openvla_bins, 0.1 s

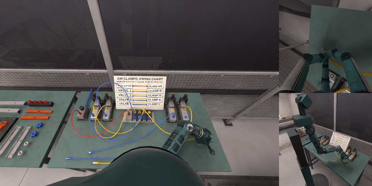R 408 305 712, 46 56 69, -85 4 53, 0, tips 0 1 147, 10 6 151, -10 6 151. Base. Head 13 51. Camera 869, 0 -63 -78

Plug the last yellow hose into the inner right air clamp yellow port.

120 109 130 136 115 144 62 128 128 128 128 128 128 128 128 128 128 128 128 128 128
